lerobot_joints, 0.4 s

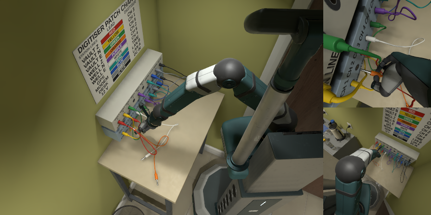R joints -80 40 105 9 133, 154 605 966, -31 79 -54, 53 -33 -78, 1, tips 16 35 106, 19 56 108, 6 45 63. Torso joints 713. Base. Camera -418 452 2004, 57 2 -82, -3 -100 -4
{"j1.pos": -79.8, "j2.pos": 39.8, "j3.pos": 105.5, "j4.pos": 8.8, "j5.pos": 133.0, "grip.pos": 1, "thumb_x.pos": 15.6, "thumb_y.pos": 34.5, "thumb_z.pos": 106.5, "index_x.pos": 19.4, "index_y.pos": 56.4, "index_z.pos": 107.8, "middle_x.pos": 6.4, "middle_y.pos": 45.0, "middle_z.pos": 63.1, "t1.pos": 712.6, "forward.pos": 0.0, "left.pos": 0.0, "turn_left.pos": 0.0}

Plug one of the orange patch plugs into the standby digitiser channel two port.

{"j1.pos": -79.2, "j2.pos": 39.3, "j3.pos": 104.7, "j4.pos": 8.0, "j5.pos": 134.0, "grip.pos": 0, "thumb_x.pos": 19.5, "thumb_y.pos": 52.2, "thumb_z.pos": 96.4, "index_x.pos": 21.7, "index_y.pos": 40.4, "index_z.pos": 97.7, "middle_x.pos": 6.4, "middle_y.pos": 45.2, "middle_z.pos": 63.8, "t1.pos": 712.6, "forward.pos": 0.0, "left.pos": 0.0, "turn_left.pos": 0.0}
